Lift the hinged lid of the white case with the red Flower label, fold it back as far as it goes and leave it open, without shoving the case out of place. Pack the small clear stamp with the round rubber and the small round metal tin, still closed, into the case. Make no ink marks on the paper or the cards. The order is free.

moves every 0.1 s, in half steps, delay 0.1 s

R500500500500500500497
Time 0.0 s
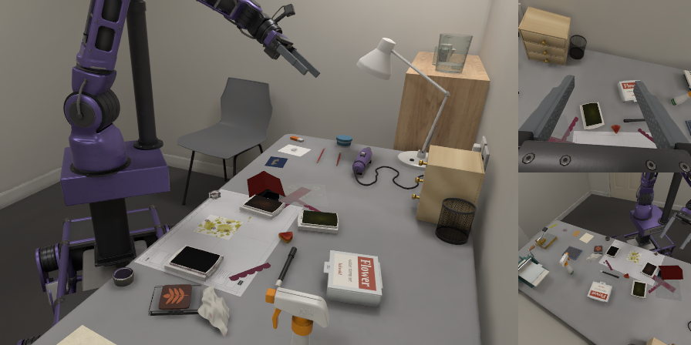C525 R534552517568554450454478414080e420487506

R500512488496494502500
R502530468487486506495
R501544451480480509500
R501550446479478510496
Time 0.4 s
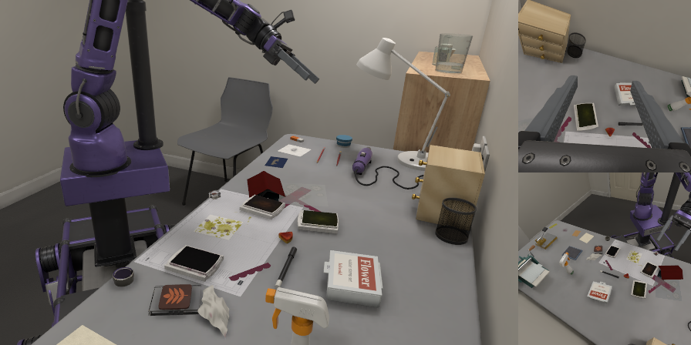C525 R535556512570553451461471413072e419487505

R499554442476476511500
R500556441476474511496
R500556441476474511500
R501556439476474511495
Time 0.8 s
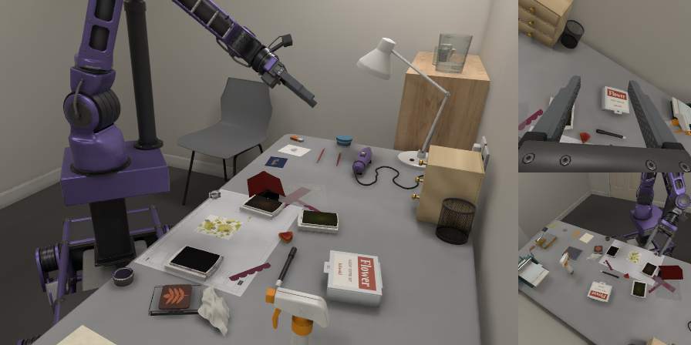C525 R535568499574550455480453414064e418487503

R500556441475474513500
R500558441475476513496
R502556442476476511500
R502556442476474511496
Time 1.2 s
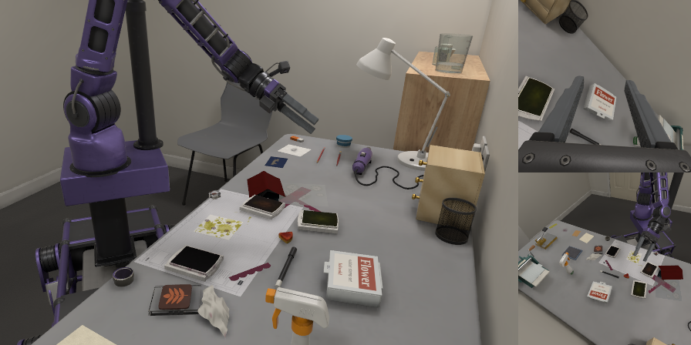C525 R535580486578549461501437422055e421488499

R500556441476474511500
R499558442476474511495
R499558442476474511500
R499556442476474511496
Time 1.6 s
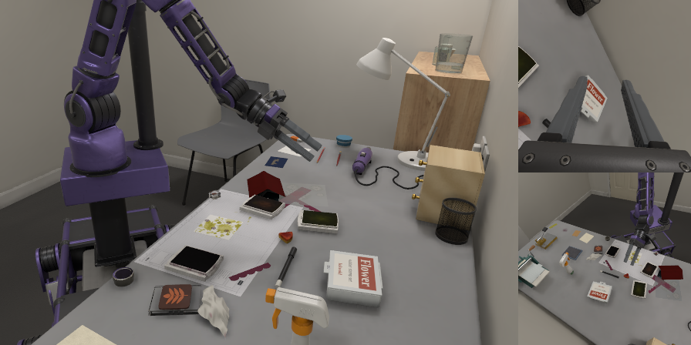C525 R534593473580550467520426437046e428491491

R500556441476474511500
R500556441476474511496
R500558441475474513500
R500556441475474513496
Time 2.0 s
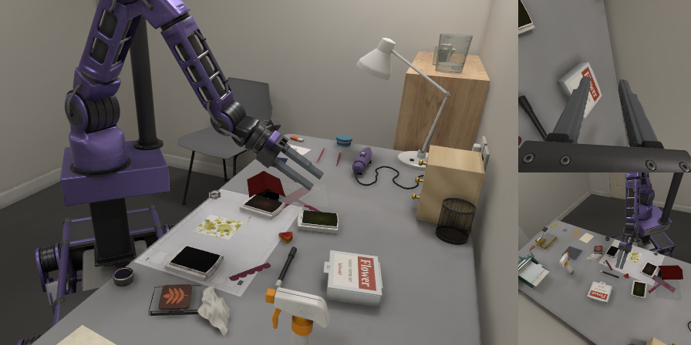C525 R534606460582552474538418456038e434497479

R501554443476476511500
R499552447479478510497
R499546454482480510500
R498540458483482508500
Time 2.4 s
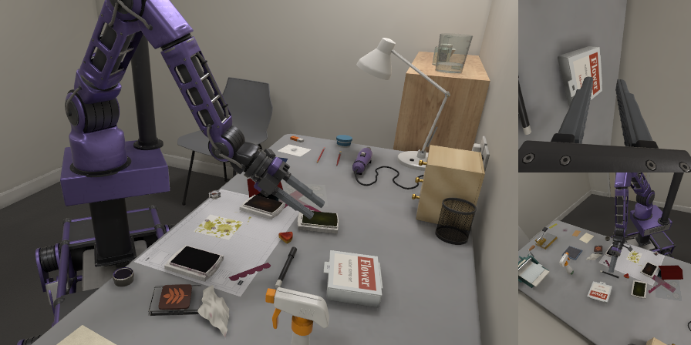C525 R534617448581555480551417478031e438505467

R500526471488488504500
R500512488
hold
hold
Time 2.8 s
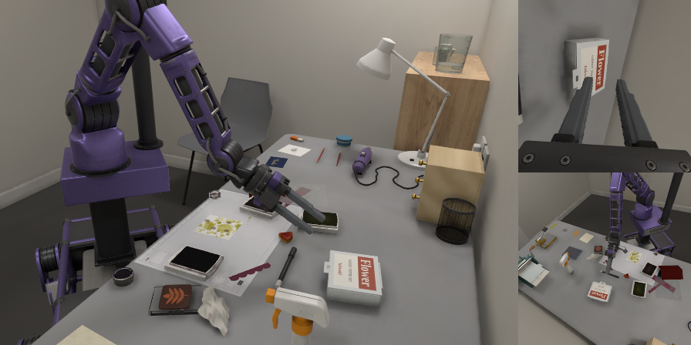C525 R534622444581556482554417488031e440509461

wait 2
R502538489
R507576478
R512594470e546576458
R518588471e544576464
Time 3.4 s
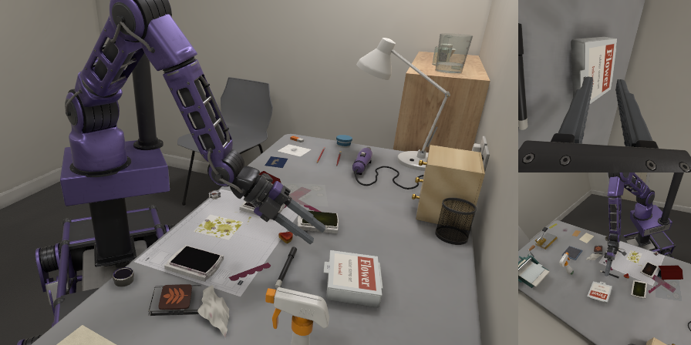C525 R535630441581556482555417488031e444515457

R527566480
R531540489500500500469
R519516496
hold
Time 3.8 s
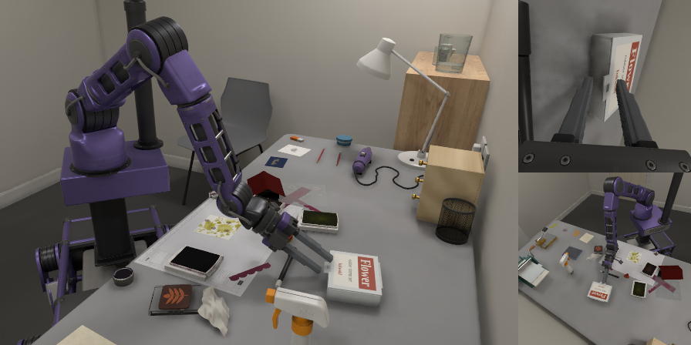C525 R540645437581556482554417488026e451529451

hold
R494506501
hold
hold
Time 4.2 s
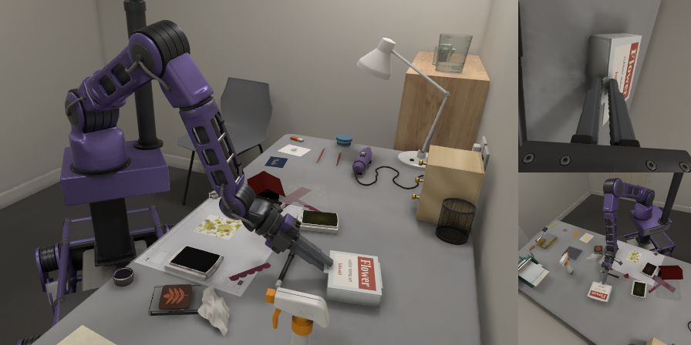C525 R541645437582555482553416488009e452529451

hold
R494504501501500506500
R492502502
R492498502502500508500
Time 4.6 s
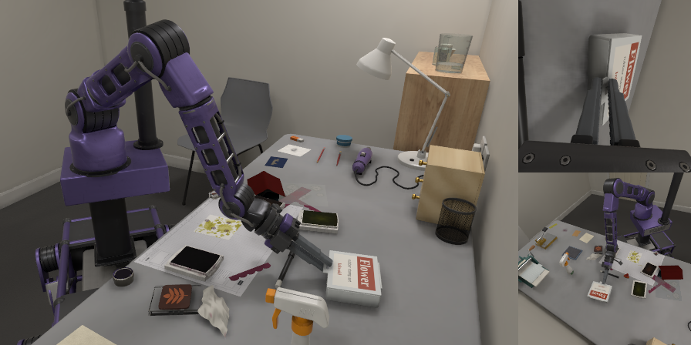C525 R540644437581555482554417488009e452529451

R493494503503500509500
R497484501504500512500
R500478500503500514500
R502484501
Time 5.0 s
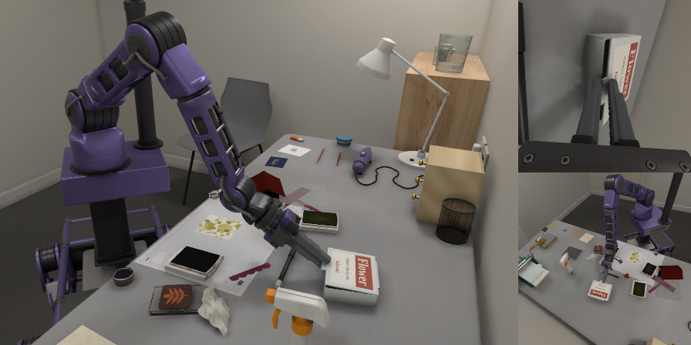C525 R539642437578561483559420487009e450526453

hold
hold
R506480499502500508500
R511456498504500517500
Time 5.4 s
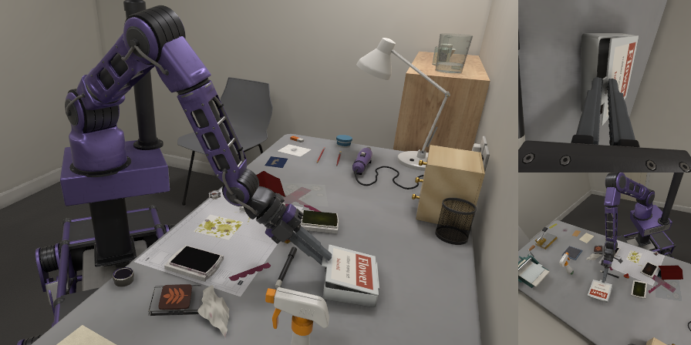C525 R540640437576563483561422487008e449523454

R519442496504500519500
R528442494505500522500
R537444491506500528500
R545448489507500530508
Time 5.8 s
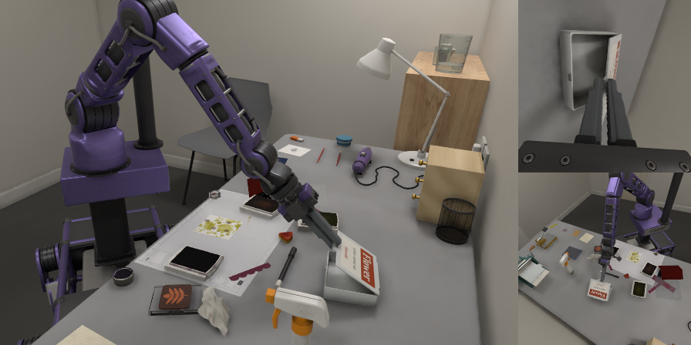C525 R545628436566573485572432484004e446515459

R545460489508500536500
R544468491508500539500
R546474492509500537500
R550482489509502534508
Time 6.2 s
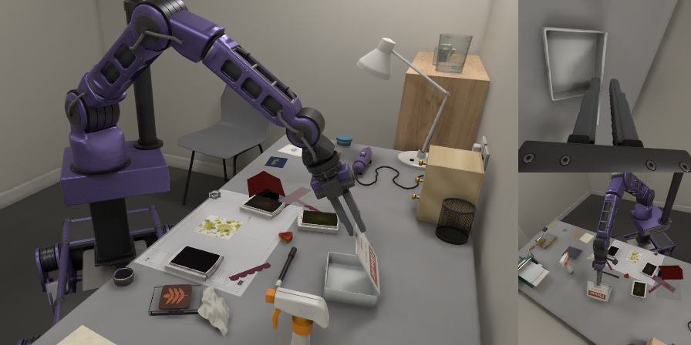C525 R555619433545589490587454481013e451518463

R562488485
R580492483498500499506
R584498481495500482500
R579506482493500474500
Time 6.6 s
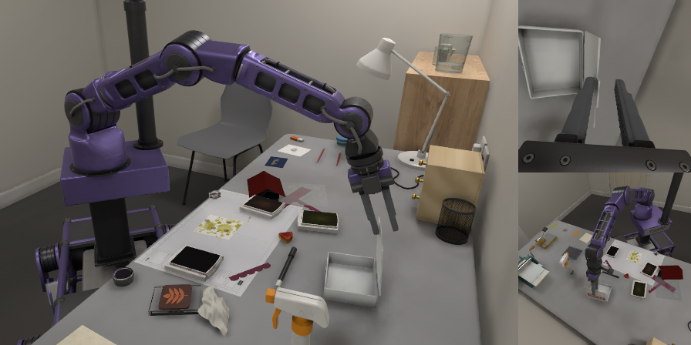C525 R570617430537593492590462480027e464535464

R563508484493500474500
R545510489496500481500
R526506493498500489500
R509500497499500494500
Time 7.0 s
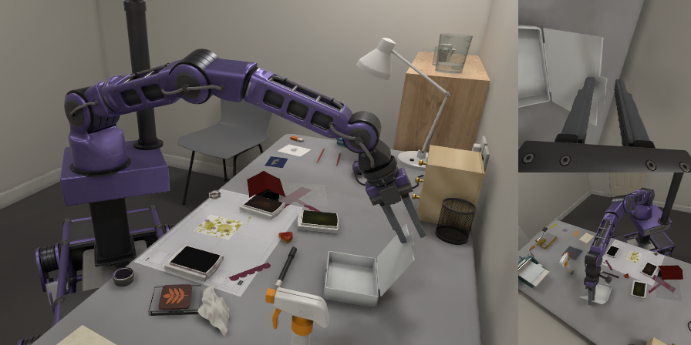C525 R582619428550586489584448481027e468544463

hold
hold
hold
R472478506
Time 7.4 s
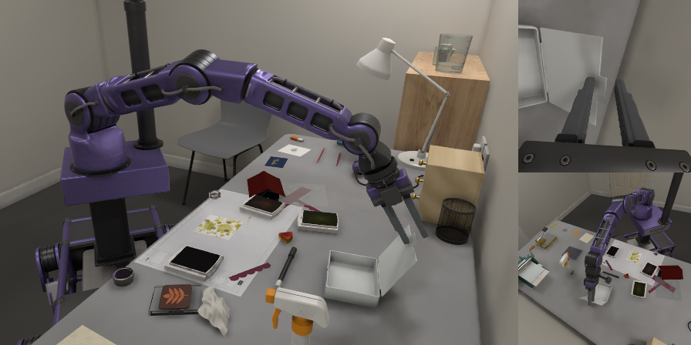C525 R582619427552585489583447482027e468544463

R443458511503504499504e451408492
R416464508507512500500e436400489
R402496504512518500503e434412491
R395512504514522500500e437424495
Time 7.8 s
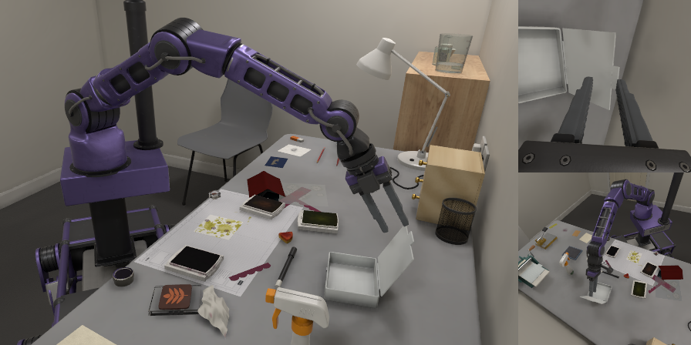C525 R569613429551585488581447475034e459529462

R392518501517524499503e438436496
R392522501519524500500
R390520500519524500503
R391520503519524500500
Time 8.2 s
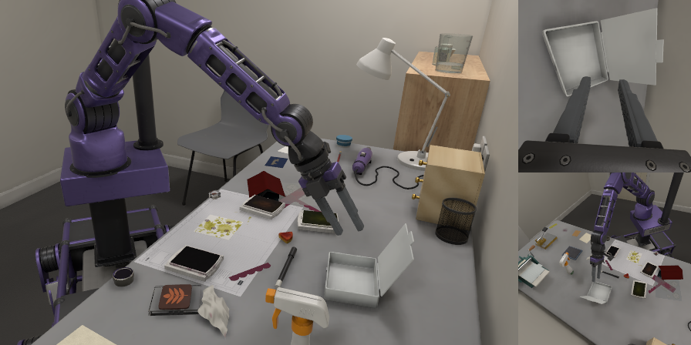C525 R545616429551586490574451454040e446514461

R392520501518524502504
R395520501518524502500
R393520500517526499503
R393520500517526499500
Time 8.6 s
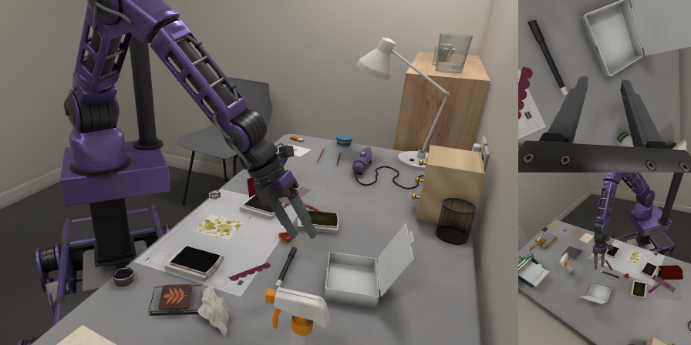C525 R522620430549587492563458435047e432506459

R392520501519524500503
R392520501519524500500
R393520500517524499503
R393520500517524499500
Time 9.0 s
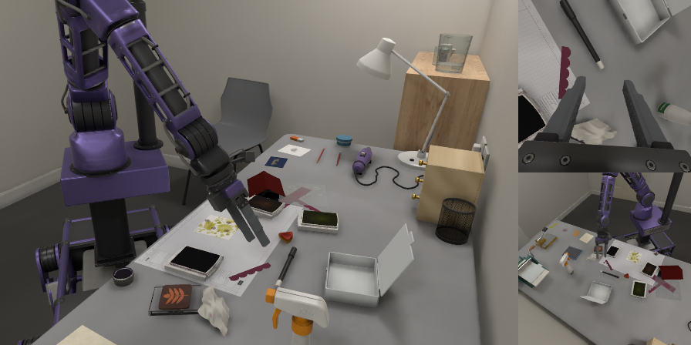C525 R498625430549587494549467419053e417501455

R393520500519524500503
R393518500519524500500
R393520500516524501503
R392520501516526501500
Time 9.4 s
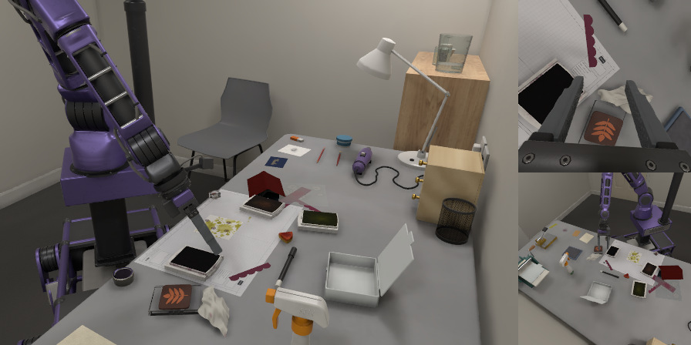C525 R475628430548587496533478408059e398501451

R394520503517526499504
R391520499517526499500
R391520499517524499500
R393524500517524499500e411518509
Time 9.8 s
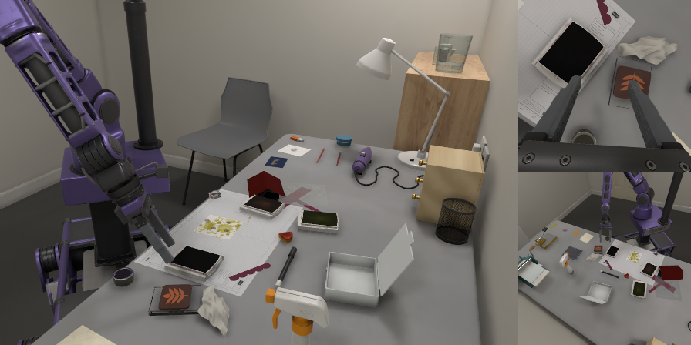C525 R451633431548587498514490401063e379503450

R397530500516520501503e419520507
R412542500511514502500
R432548501506508502500
R464532500
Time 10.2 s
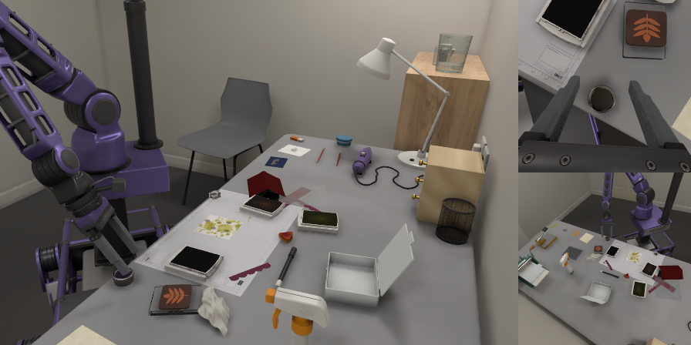C525 R431640431549587500501500400066e361508451

R486512500
hold
hold
R501514498
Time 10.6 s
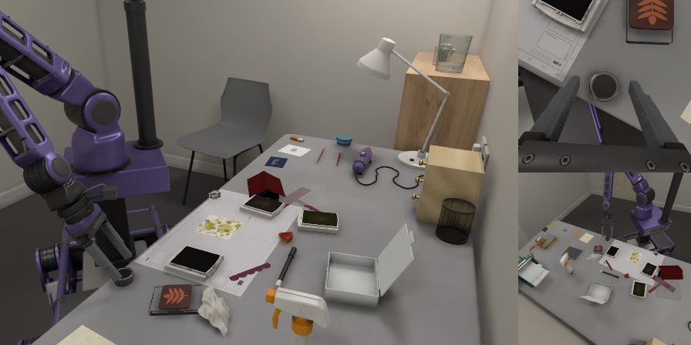C525 R428643431548587500500500400066e357511450

R501528498
R501530498
R501524498
R498514499
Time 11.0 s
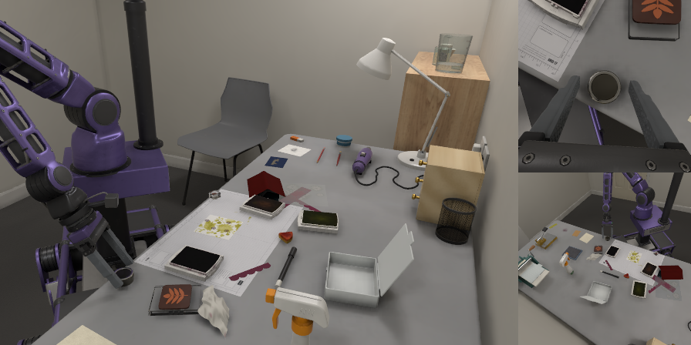C525 R428648431548588500500500400066e357515446

R500506500
hold
hold
R500500500500500500460
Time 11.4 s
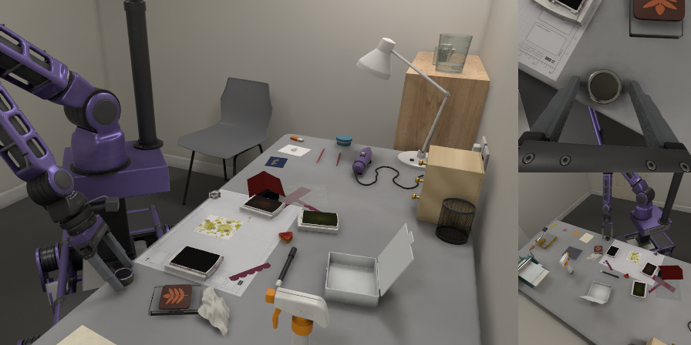C525 R428650431548588500500500400066e357516444

R500500500500500500460
R500500500500500500460
R500500500500500500460
R500500500500500500490
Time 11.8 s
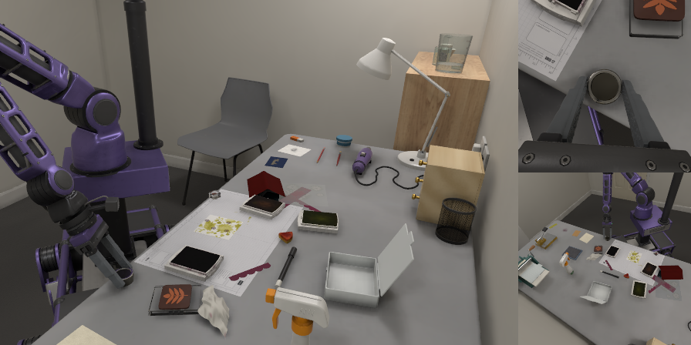C525 R428650431548588500500500400046e357516444

R500500500500500500490
R500500500500500500490
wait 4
R504460500
R514424500
R550430504
R586456503
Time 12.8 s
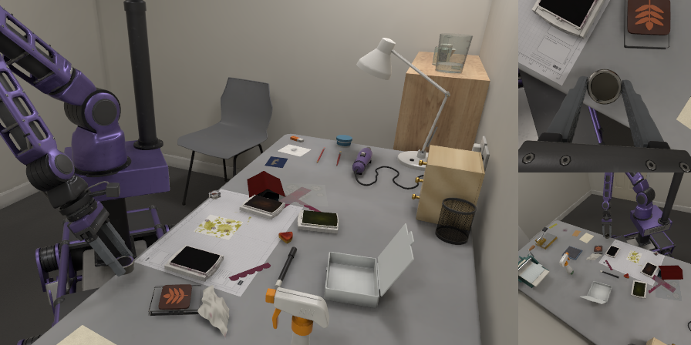C525 R430639431548588500500500400046e359509450

R608478506
R611492505499498497500
R613500502
R612500503
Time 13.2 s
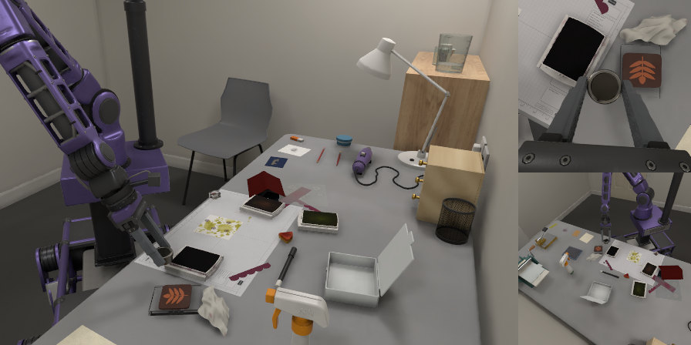C525 R454635432548588501501500400046e376505448

R613498506
R611498505
R612500503500498500500
R614500505
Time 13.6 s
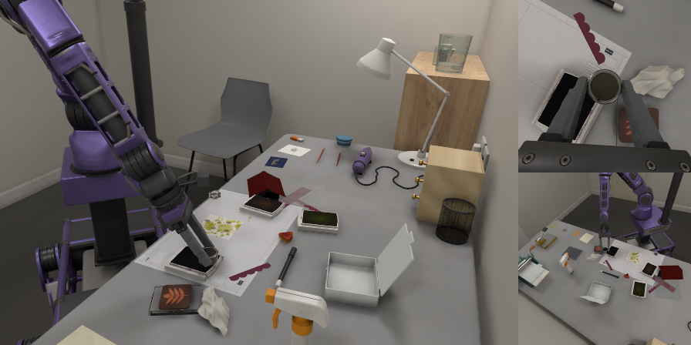C525 R478635432548588501501500400046e397506444

R613498506
R613498506
R613498506
R612498503499498497500e582524520
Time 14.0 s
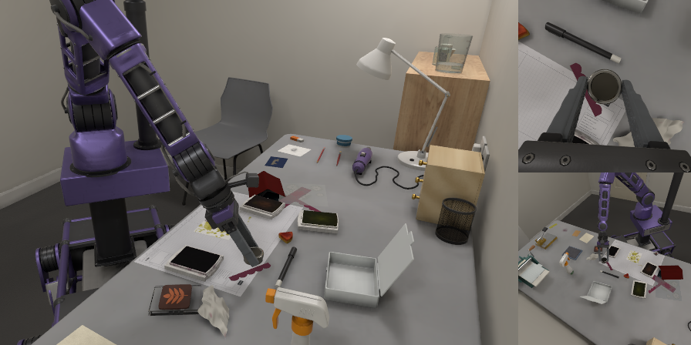C525 R502636433548588501502500400046e420508448

R611498505e577528521
R611498505e580530528
R613498506e581534533
R612500503500498500500
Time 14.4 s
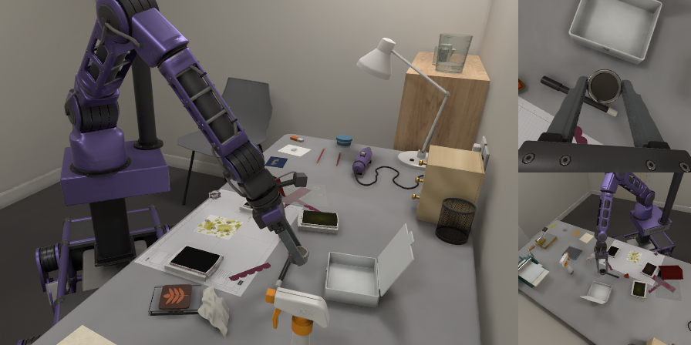C525 R527635434549587502503500400046e438514453

R612502503
R609504504
R599514505
R584522502
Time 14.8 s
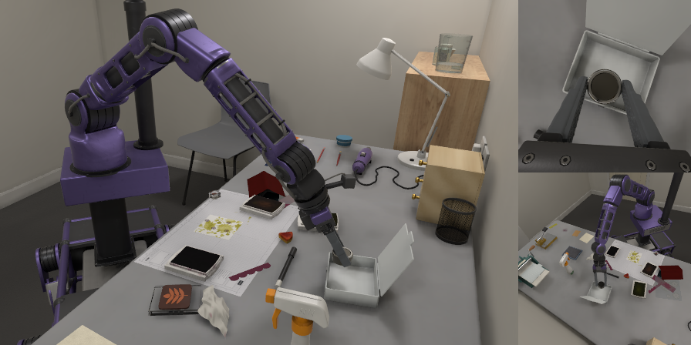C525 R551636435548588502504500400046e455524461

R549516501
R516504501
hold
hold
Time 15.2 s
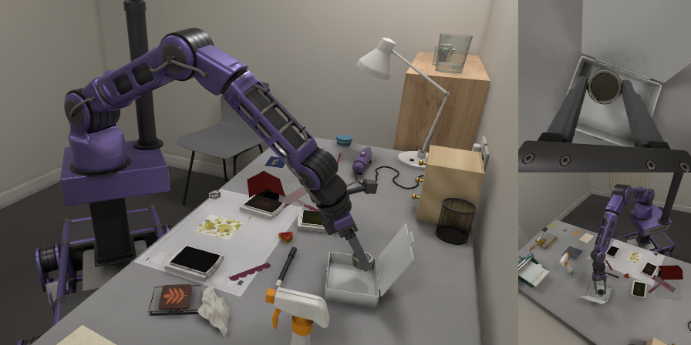C525 R560639435548588502504500400046e463533464

hold
hold
R501522498
R502544497
R502546497
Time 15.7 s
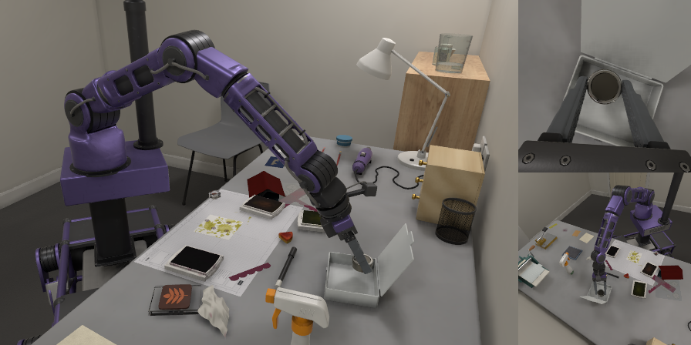C525 R560642435548588502504500400046e463534463

R501534498
R500522500
R500510500500500500511
R500502500
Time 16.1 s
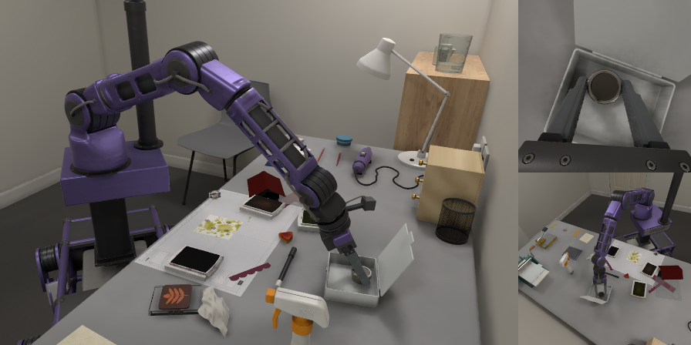C525 R560649435548587502504500400046e465539461

hold
hold
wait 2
R496460502
R488422511499498502500
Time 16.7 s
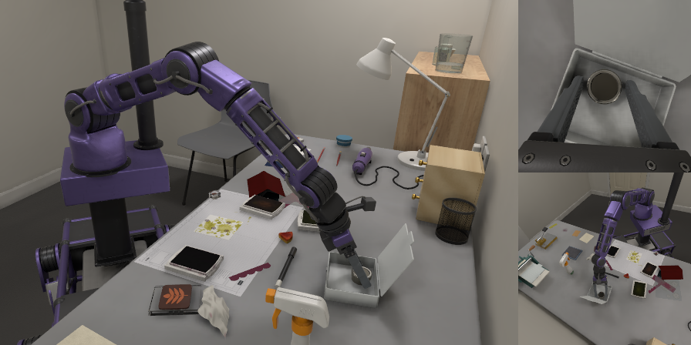C525 R560649435548587502504500400057e465539461

R464424537498492503500
R440460564497486508500
R426484578496484509500
R422496583496484509497e467442526
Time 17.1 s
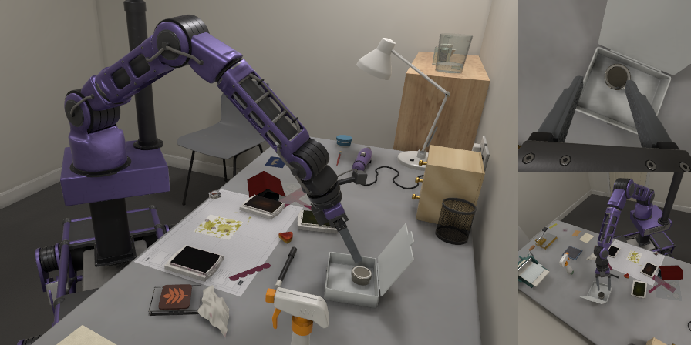C525 R553636442546589503510499400057e459525467

R420502584498482511500e468448524
R421502582498482511500e470452531
R422502583495482511500e473456535
R421502582495482511500e473460538
